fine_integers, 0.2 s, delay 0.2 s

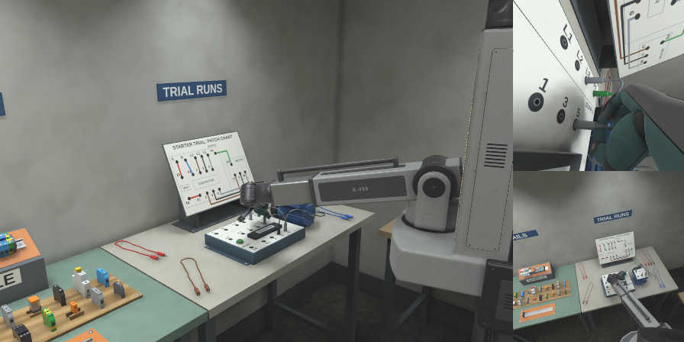R 639 -185 73, -42 -55 -72, 74 -67 8, 0, tips 16 43 101, 20 51 100, 7 32 70, -8 29 64, -18 30 57. Base. Camera 34 1213 667, 41 -88 -26, -91 -42 -1
63881,-18541,7316,24108,10217,-9130,0,1636,4269,10126,2020,5141,10047,699,3249,6958,-795,2910,6404,-1780,3044,5715,0,0,0

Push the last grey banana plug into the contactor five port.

63853,-18587,7828,24033,10242,-9366,848,1772,2692,10442,1767,6916,10525,596,3468,8332,-891,3106,7640,-1793,3138,6609,18,4,3
